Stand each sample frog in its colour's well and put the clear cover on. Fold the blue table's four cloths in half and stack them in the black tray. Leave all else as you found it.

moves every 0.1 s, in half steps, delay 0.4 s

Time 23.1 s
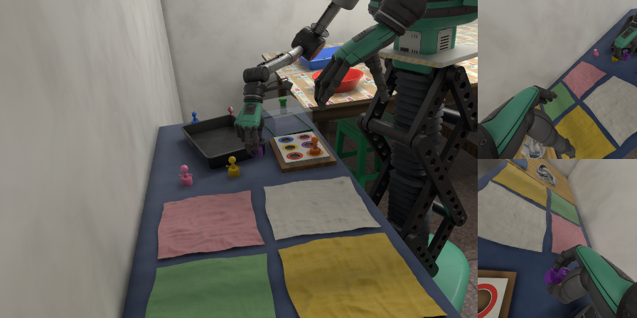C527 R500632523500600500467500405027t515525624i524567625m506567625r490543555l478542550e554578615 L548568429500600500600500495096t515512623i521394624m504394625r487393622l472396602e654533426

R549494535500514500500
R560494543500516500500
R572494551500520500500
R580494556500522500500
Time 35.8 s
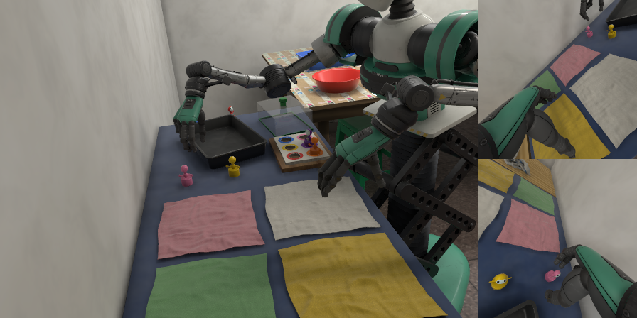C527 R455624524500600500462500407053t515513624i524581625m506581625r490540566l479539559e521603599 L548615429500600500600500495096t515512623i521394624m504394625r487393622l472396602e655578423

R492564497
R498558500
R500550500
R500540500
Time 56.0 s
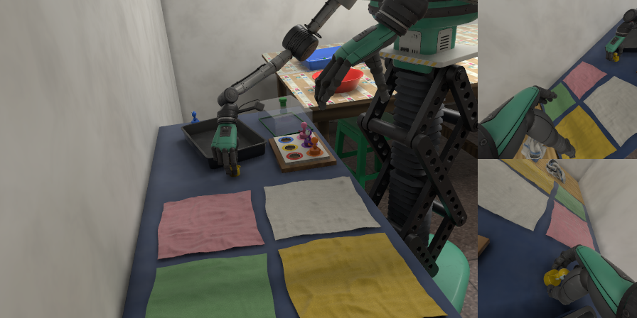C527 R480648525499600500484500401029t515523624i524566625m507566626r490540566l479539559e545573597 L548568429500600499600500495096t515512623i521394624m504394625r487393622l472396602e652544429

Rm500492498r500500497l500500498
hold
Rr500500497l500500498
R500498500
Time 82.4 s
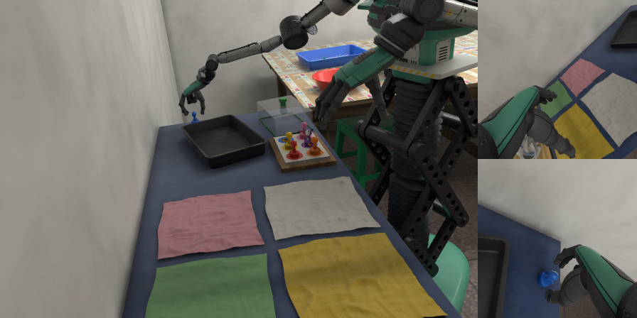C527 R438640641500600500402500520054t515512624i524581626m506581626r490540566l478539560e543569629 L548579429500600501600500495096t515512623i521394624m504394625r487393622l472396602e651553429

hold
hold
R502498500
hold
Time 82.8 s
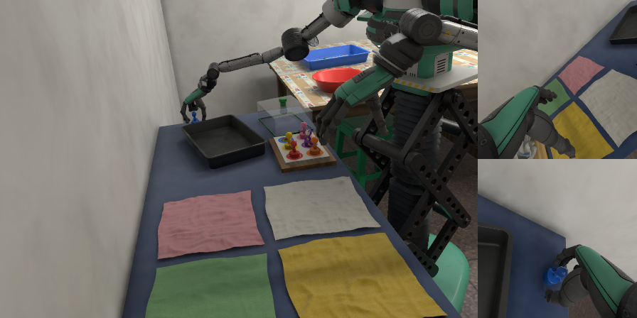C527 R438648641500600500402500520054t515512624i524581626m506581626r490540566l478539560e544580629 L548586429500600500600500495096t515512623i521394624m504394625r487393622l472396602e651563429

hold
R499506496t500501500m500499500
R497508493t500506500i500497500m500497500l500501499
Rt500503500i500498500l501500500 L500500500
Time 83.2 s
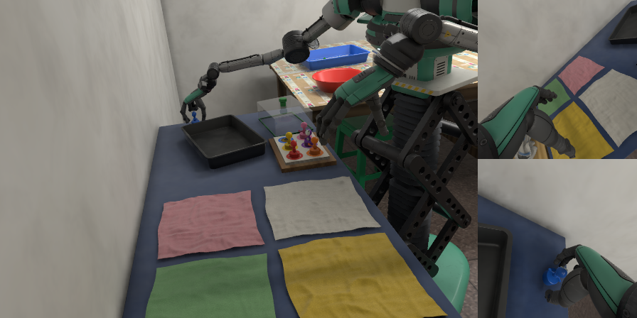C527 R438648641500600500402500520054t515512624i524581626m506581626r490540566l478539560e545582630 L548586429500600500600500495096t515512623i521394624m504394625r487393622l472396602e651564428

Rt500504500i500498500
Rt500499500
hold
hold
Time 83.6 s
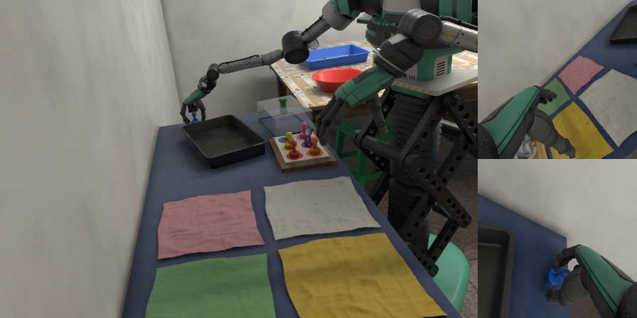C527 R438649640500600500402500519049t515516624i524580626m506579626r490540566l478539559e544582629 L548586429500600500600500495096t515512623i521394624m504394625r487393622l472396602e651564428

R500502500t500505500i500494500m500495500
Rt500505500
Rt500505500i500494500m500495500
Rt500504500i500494500m500495500
Rt500504500i500494500m500495500
Rt500504500i500494500m500495500
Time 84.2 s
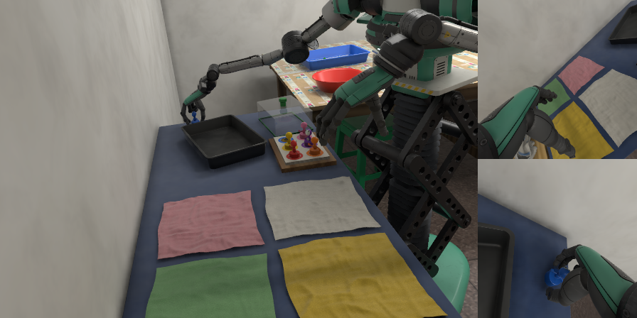C527 R438649640500600500402500520042t515518624i524575626m506575626r490540566l479539560e544582629 L548586429500600500600500495096t515512623i521394624m504394625r487393622l472396602e651564428

Rt500505500i500494500m500495500
Rt500500499i500499500m501494500
Rt500506499i499497499m500498499
Rt501512497i499495498m500497498r500500497l500500498
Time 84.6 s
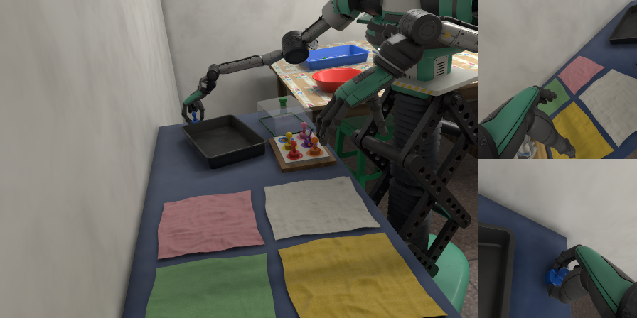C527 R438649640500600500402500520031t515523625i524568626m506569626r490540566l479539560e544582629 L548586429500600500600500495096t515512623i521394624m504394625r487393622l472396602e651564428

Rt501517496i499493498m500495497
Rr500500497l501500497
Ri499492498m500493498r500500497
Rr500500497l501501497
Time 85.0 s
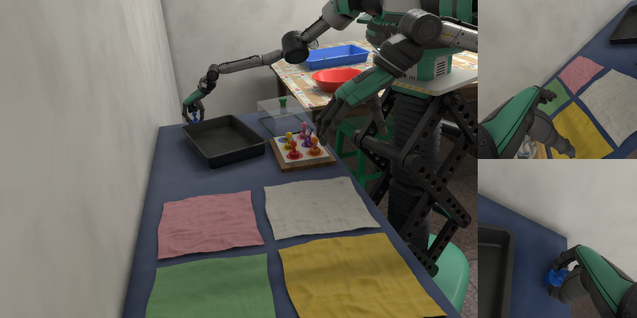C527 R438649640500600500402500520028t515523624i524566626m506567626r490540566l479539559e544582629 L548586429500600500600500495096t515512623i521394624m504394625r487393622l472396602e651564428

Rr500500497
hold
Rr500501497l500500498
R500498500
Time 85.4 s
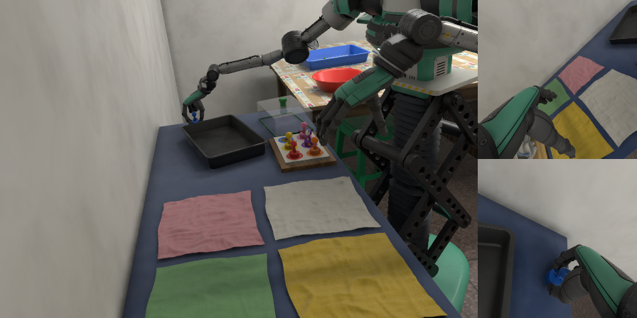C527 R438649640500600500402500520027t515525624i524566626m506567625r490540562l480539556e544582629 L548586429500600500600500495096t515512623i521394624m504394625r487393622l472396602e651564428

R500490500
R500478500t502514497m499493497r499501498l500501499
R500464502
R502450500
R503434496t501515497r500502499l500501499
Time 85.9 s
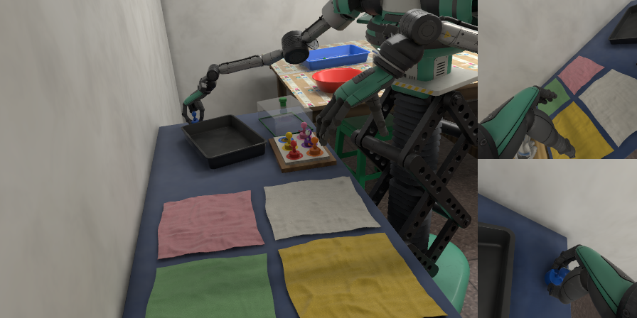C527 R438649640500600500402500520027t515525624i524566626m506567626r491541558l479540553e544582629 L548586429500600500600500495096t515512623i521394624m504394625r487393622l472396602e651564428

R507424493
R521430481500494500500
R540446466500488500500
R557468451500480500500
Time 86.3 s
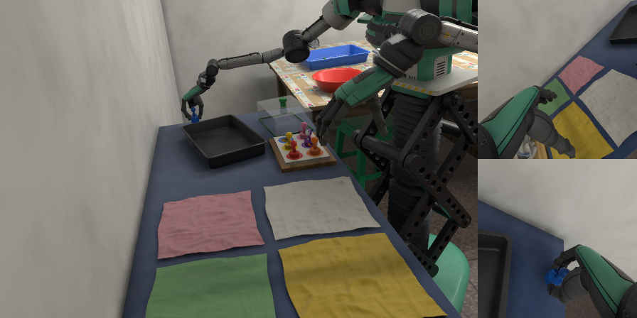C527 R438643640500600500402500520027t516524624i524566626m506566625r490542556l479541552e545582631 L548586429500600500600500495096t515512623i521394624m504394625r487393622l472396602e651564428

R569486443500474498500
R578498436500470498500
R581500433500470498500
R581502433498472498500
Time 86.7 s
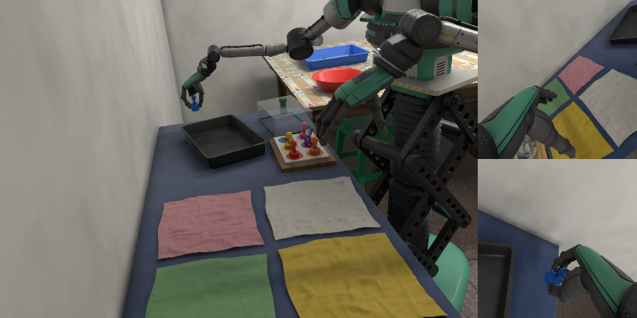C527 R442630637499600500401499516027t515524624i524566626m506566625r490543556l478541551e551582638 L548586429500600500600500495096t515512623i521394624m504394625r487393622l472396602e651564428

R581502433498472498500
R583502433498472498500
R583502433500472500500
R581504433500472500500
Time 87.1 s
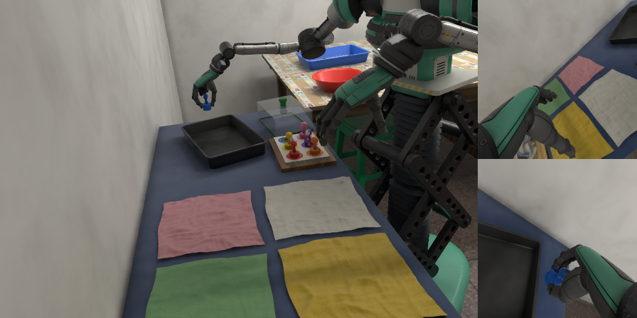C527 R456627625499600501400499498027t515524624i524566626m506566625r490543556l478541551e563584645 L548586429500600500600500495096t515512623i521394624m504394625r487393622l472396602e651564428

R581504433498472498500
R580502435498472498500
R582502435498472498500
R582502435500472498500
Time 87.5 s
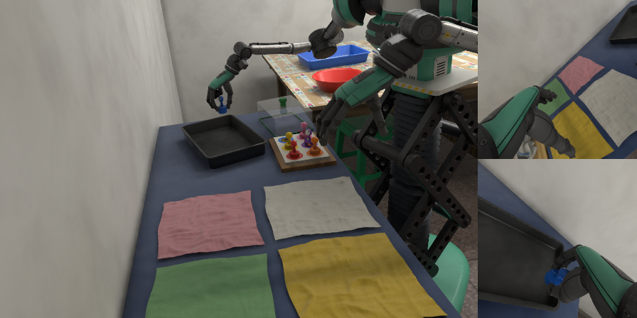C527 R472627612499600501402499479027t515524624i524566626m506566625r490543556l478541551e574586649 L548586429500600500600500495096t515512623i521394624m504394625r487393622l472396602e651564428

R580502435500474498500
R580500435500474498500
R580500435498472498500
R580502435498472498500
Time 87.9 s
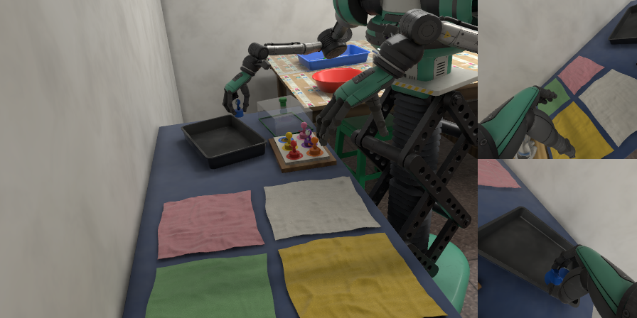C527 R488628598499600500408499461027t515524624i524566626m506566625r490543556l478541551e583587650 L548586429500600500600500495096t515512623i521394624m504394625r487393622l472396602e651564428

R580502435500472500500
R576502438500474500500
R568502445500474498500
R554512457498480498500
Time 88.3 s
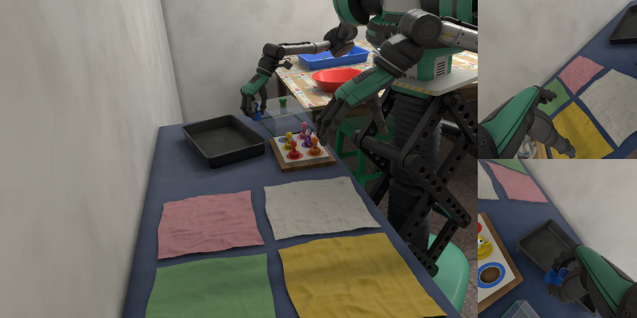C527 R504628585500600501417500445027t515524624i524566626m506566625r490543556l478541551e590587652 L548586429500600500600500495096t515512623i521394624m504394625r487393622l472396602e651564428

R540524468498486500500
R526538480
R514546490500498500500t500515496m500494498
R505544497
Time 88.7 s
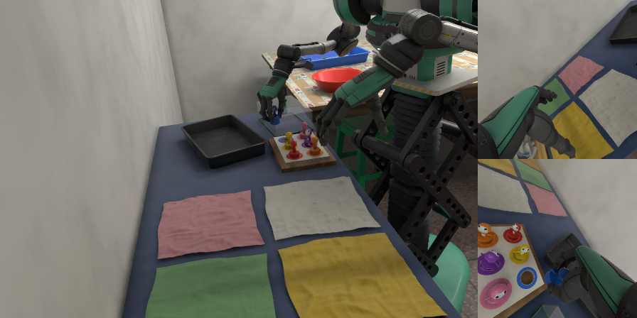C527 R519628573500600501428500430027t515524624i524566626m506566625r490543556l478541551e593586652 L548586429500600500600500495096t515512623i521394624m504394625r487393622l472396602e651564428

R500536500
R500526500
R500516500
R500508500
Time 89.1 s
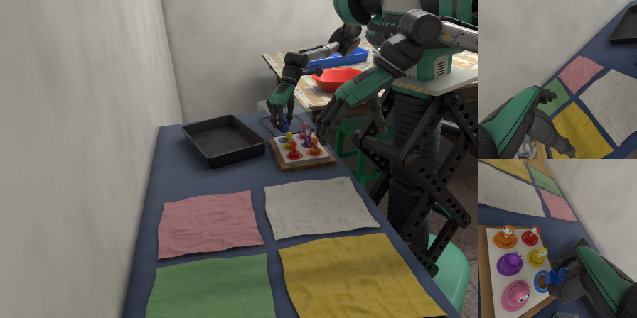C527 R525635568500600500433500426027t515524624i524566626m506567625r490543556l478541551e595587651 L548586429500600500600500495096t515512623i521394624m504394625r487393622l472396602e651564428

hold
hold
hold
hold
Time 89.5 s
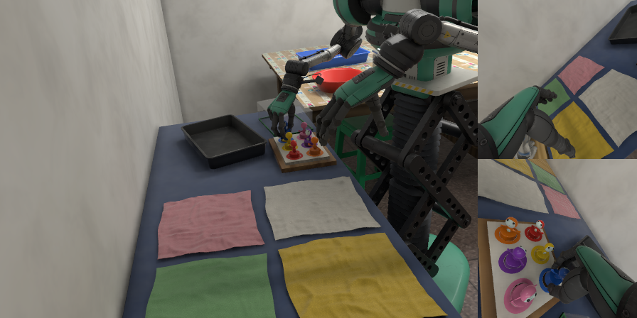C527 R525641568500600500433500426027t515525624i524566626m506567625r490543556l478541551e596588650 L548586429500600500600500495096t515512623i521394624m504394625r487393622l472396602e651564428

R502500502
hold
R502502502
R500504500
hold
R500504500
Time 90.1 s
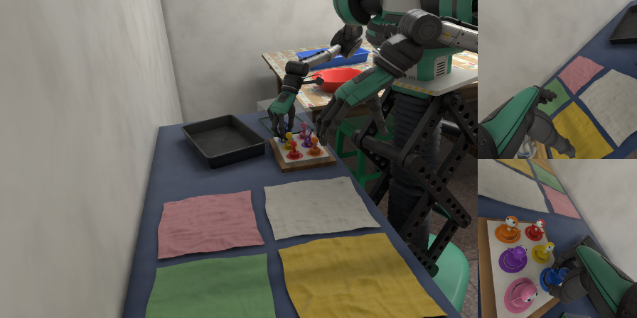C527 R525641568500600500433500426027t515525624i524566626m506567625r490543556l478541551e596588650 L548586429500600500600500495096t515512623i521394624m504394625r487393622l472396602e651564428

R500506500
R500506500
R500506500
R500506500
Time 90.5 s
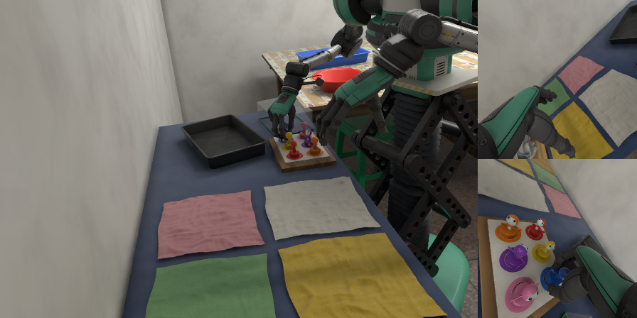C527 R525642568500600500433500426027t515525624i524566626m506567625r490543556l478541551e596588650 L548586429500600500600500495096t515512623i521394624m504394625r487393622l472396602e651564428

R500506500
hold
hold
R500500500
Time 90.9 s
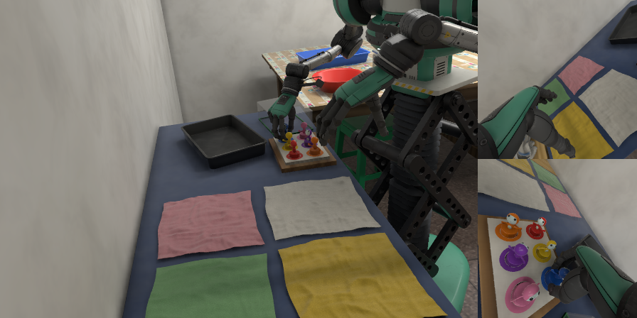C527 R525643568500600500433500426027t515525624i524566626m506567625r490543556l478541551e596588650 L548586429500600500600500495096t515512623i521394624m504394625r487393622l472396602e651564428

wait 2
Rt501507499i499496499m500497499
Rt500501500i500499500m500499500
Rt500499500i500501500m500501500
Rt500499500i500502500m500502500
Rt500499500i500503500m500502500
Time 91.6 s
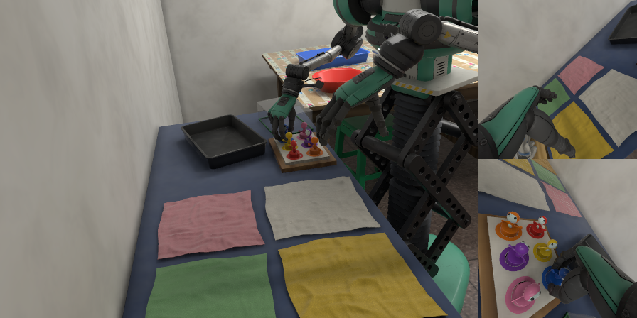C527 R525644568500600500433500426027t515525624i524566626m506567625r490543556l478541551e596589650 L548586429500600500600500495096t515512623i521394624m504394625r487393622l472396602e651564428

Rt500498500i500503500m500503500
Rt500492500i500509500m500508500r500498504l500500502
Ri500510500m500509500r500499503l500499503
Rr500498507l501498506
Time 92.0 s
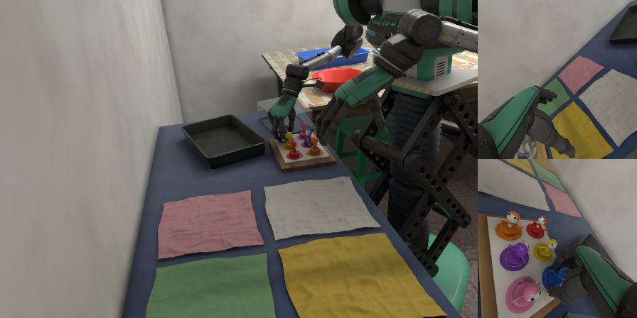C527 R525644568500600500433500426031t515522625i524568626m506569625r490543556l478541551e596589650 L548586429500600500600500495096t515512623i521394624m504394625r487393622l472396602e651564428

Rr500500504
Rm501501500r500500504l500500503
Rr500500502l500500502
Rr500500502
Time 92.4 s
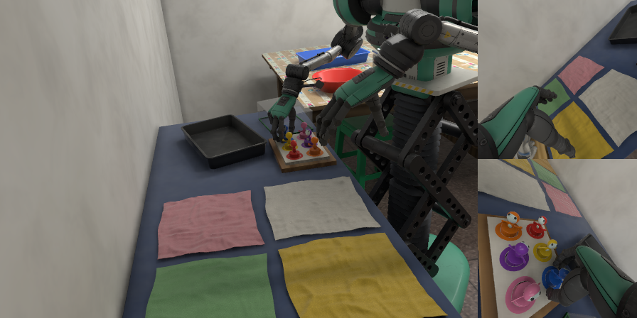C527 R525644568500600500433500426047t514515625i524578626m506577626r490542559l478541554e596589650 L548586429500600500600500495096t515512623i521394624m504394625r487393622l472396602e651564428

hold
Rr500499501l500500501
Rr500499501
hold
R500498500t501499500i500501500m500501500
R500490500
R500480500
R500466500
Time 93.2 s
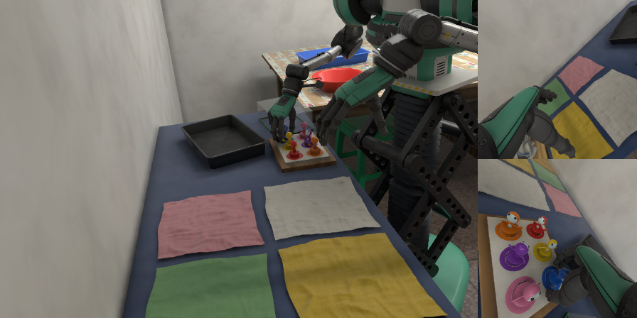C527 R525644568500600500433500426050t514514625i524579626m507579626r490540566l478539559e596589650 L548586429500600500600500495096t515512623i521394624m504394625r487393622l472396602e651564428

R500454500
R500438500
R500430502500498500500
R500430512500494500500
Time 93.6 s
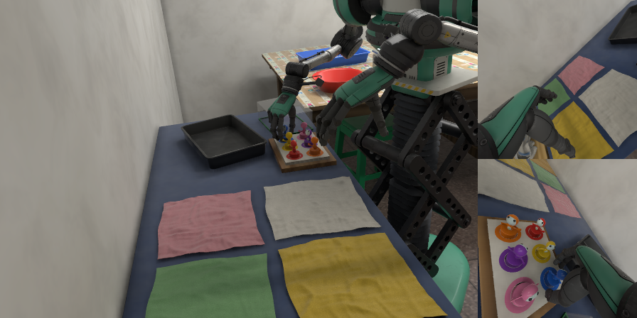C527 R525641568500600500433500426051t515514625i524580626m507580626r490540566l478539559e596588650 L548586429500600500600500495096t515512623i521394624m504394625r487393622l472396602e651564428

R501438527500486498500
R503460541500476498500
R503478551500468498500
R502490557500466500500
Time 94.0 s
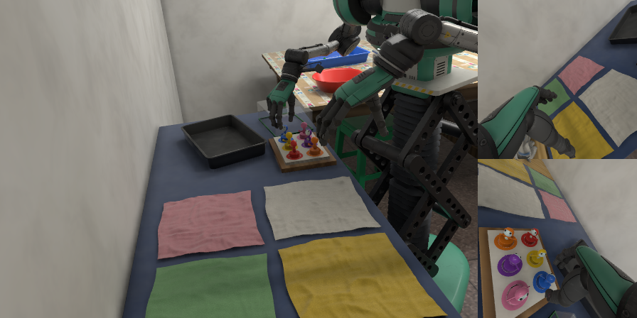C527 R525629568499600500433500426051t515513625i524580626m507580626r490540566l478539559e594586652 L548586429500600500600500495096t515512623i521394624m504394625r487393622l472396602e651564428

R502492561500464500500
R504492562500464500500
R503492563502464498500
R503492563502466498500e519506495
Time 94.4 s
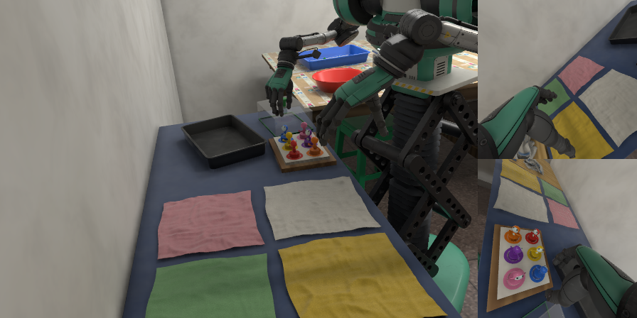C527 R526622577500600500447500415051t515513625i524580626m507580626r490540566l478539559e595578658 L548586429500600500600500495096t515512623i521394624m504394625r487393622l472396602e651564428

R501494563500464498500e514516490
R504494562500464498500
R504492562500464498500
R504492562502464498500
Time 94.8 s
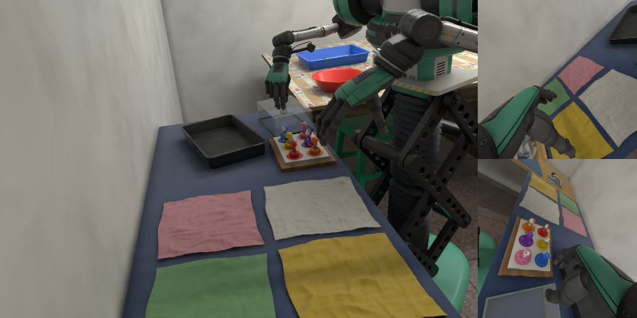C527 R527620589500600500469500405051t515513625i524580626m507580626r490540566l478539559e599572661 L548586429500600500600500495096t515512623i521394624m504394625r487393622l472396602e651564428

R502494561502464500500
R502494559500466500500
R501494555500468498500
R503496543502470498500
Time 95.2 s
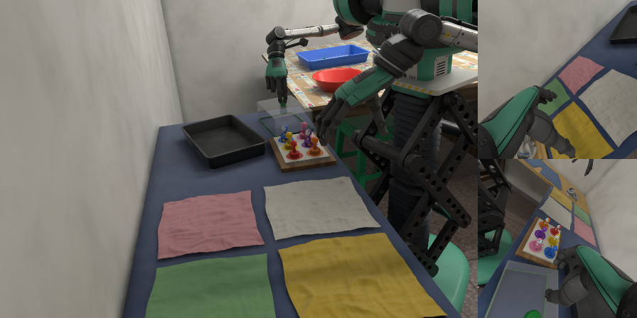C527 R528619602500600499493499400051t515513625i524580626m507580626r490540566l478539559e601573660 L548586429500600500600500495096t515512623i521394624m504394625r487393622l472396602e651564428

R500502533502474498500
R501520527500482498500
R500536524
R501544516
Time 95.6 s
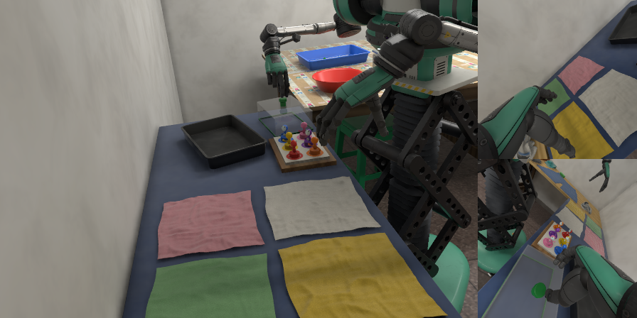C527 R528618613500600499516500401051t515513625i524580626m507580626r490540566l478539559e600572661 L548586429500600500600500495096t515512623i521394624m504394625r487393622l472396602e651564428

R501542506502500500500
R500538500
R500532500
R500522500
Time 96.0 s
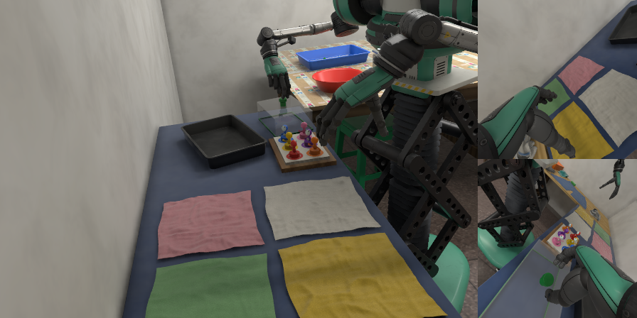C527 R528622618500600500527500404051t515513625i524580626m507580626r490540566l478539559e597571662 L548586429500600500600500495096t515512623i521394624m504394625r487393622l472396602e651564428

R500512500
R500506500e500496502
Re499494504
hold
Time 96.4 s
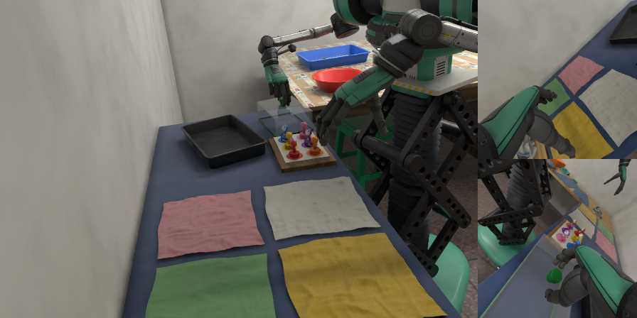C527 R529630619501600500527500404051t515513625i524580626m507580626r490540566l478539559e597572661 L548586429500600500600500495096t515512623i521394624m504394625r487393622l472396602e651564428

hold
hold
R500502498t500502500i500499500m500499500
R500504498t500506499i499497499m500497499r500500499l501500499
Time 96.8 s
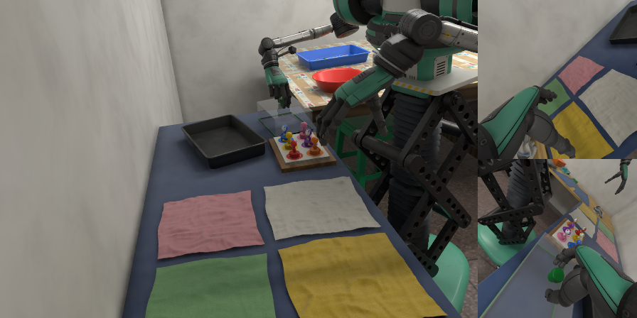C527 R528631619500600500527500404051t515513625i524580626m507580626r490540566l478539559e597571662 L548586429500600500600500495096t515512623i521394624m504394625r487393622l472396602e651564428

Rt500502500i500497500m500498500r500500501l501500500
Rt500503500i500498500m500498500r500500501
Rt500508499i500495499m500496499r500500498l500500499
Rt501514498i499492499m499493499l500500497
Rt500498500i500500501m500500501r500500501l500500501
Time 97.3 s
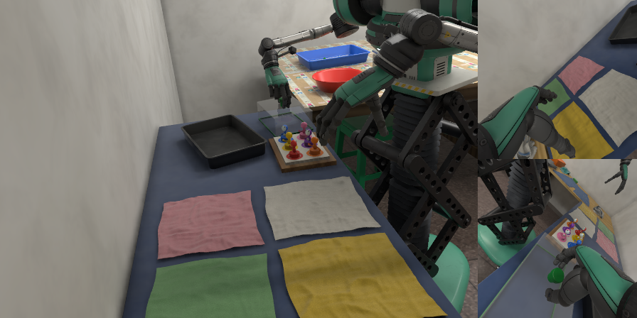C527 R529631618500600500527500404048t515516624i524579625m507579625r490540565l478539559e597571662 L548586429500600500600500495096t515512623i521394624m504394625r487393622l472396602e651564428

R500502500i500503501l500500502
Rt499498501i500499501m500499501
Ri500495500m500495500
Rt500505500
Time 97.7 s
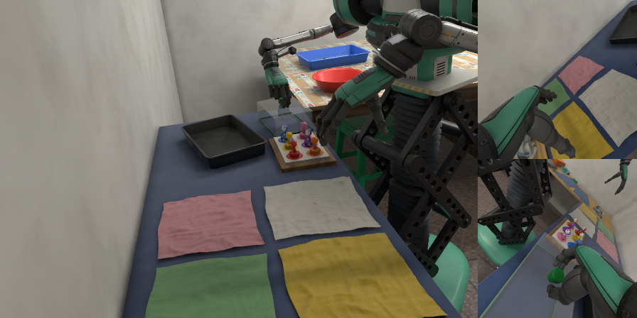C527 R528631618500600500526500404034t516525623i523574625m506574624r490540564l479539558e597571662 L548586429500600500600500495096t515512623i521394624m504394625r487393622l472396602e651564428

Rt500504500i500494500m500495500
Rt500504500i500494500m500495500
Rt500504500i500494500m500495500
Rt500499500i500493499m500495500
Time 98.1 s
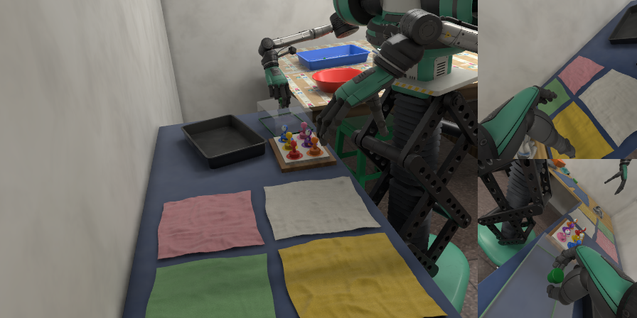C527 R528631618500600500527500404035t515522624i523572626m506572625r490540566l479539560e597571662 L548586429500600500600500495096t515512623i521394624m504394625r487393622l472396602e651564428

Ri500493499m500495500
Ri500494500m500495500
Ri500495500m500495500
Ri500495500m500495500
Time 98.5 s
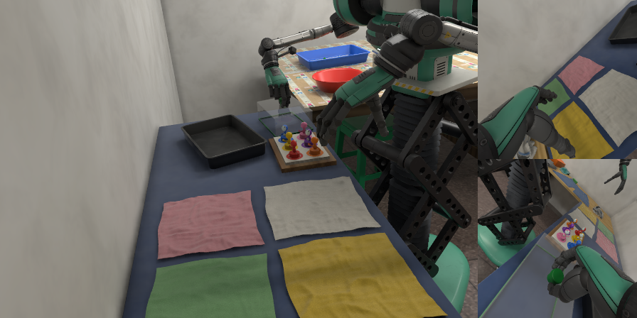C527 R528631618501600500526500404026t515526624i524568626m506566625r490540566l479539560e597571662 L548586429500600500600500495096t515512623i521394624m504394625r487393622l472396602e651564428

Ri500494500m500495500
Ri500499500m500495500
Rt500505500i499497499m500498499
Rt501514497i498493497m499495497r500500497l500500498
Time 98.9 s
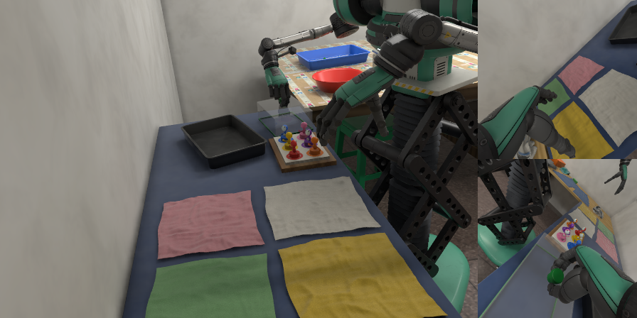C527 R528631618500600500526500404020t515525624i524561626m506559625r490540566l479539560e597571662 L548586429500600500600500495096t515512623i521394624m504394625r487393622l472396602e651564428

Rt502521494i498489496m499491495
Rt502522493i498487495m499490494r500500497l501500497
Rt502522493i498486495m500489494r500500497
Rm500489495r500500497l501501498
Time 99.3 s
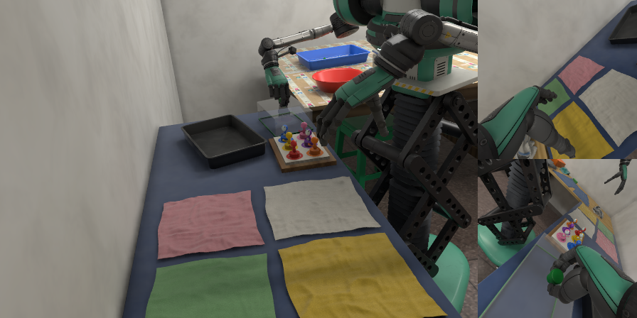C527 R528631618500600500527500404017t515525624i524559626m506556626r490540566l479539560e597571662 L548586429500600500600500495096t515512623i521394624m504394625r487393622l472396602e651564428

Rr500500497l500500498
Rm499490495r500500497l500500498
hold
R500500502t501523493r500501497l500501498
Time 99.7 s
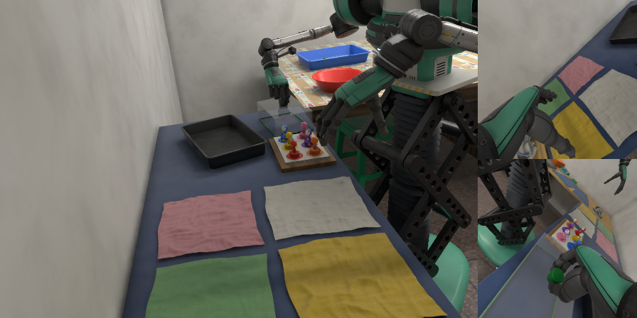C527 R528631618500600500526499404013t515528624i524558626m506555625r490540563l479540557e597572662 L548586429500600500600500495096t515512623i521394624m504394625r487393622l472396602e651564428

R500494500
R500484500
R500472498t501516495i497490496m499494497r499501499l500501498
R500462500t501516495i496489496m499493496
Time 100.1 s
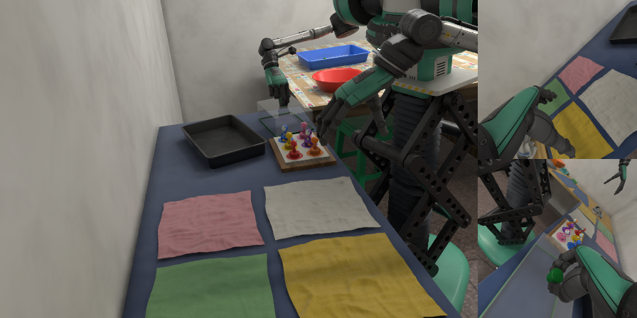C527 R528631618500600500526499404013t516527624i525557625m507554625r491540559l479540554e597572662 L548586429500600500600500495096t515512623i521394624m504394625r487393622l472396602e651564428

R500452498t502518495i496487496m499491496r499501499
R500440498t502521494i497486495r500501499
R500430498t502522493i497485494m499490495
R501428494e497488506
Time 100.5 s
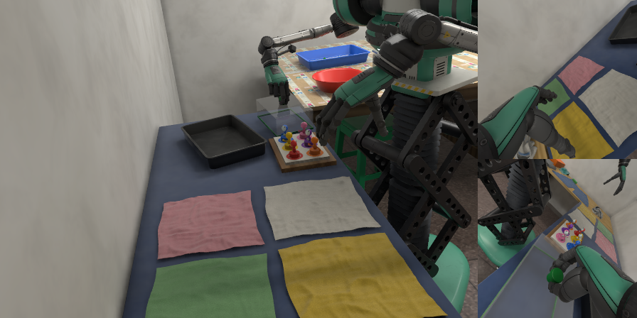C527 R528629618500600500526500404013t515528624i525558626m507555625r490541557l478541552e597571662 L548586429500600500600500495096t515512623i521394624m504394625r487393622l472396602e651564428

R502430486r500501500e493490505
R505444470500502500500e491490505
R507466450500504500500
R507486434500504500500
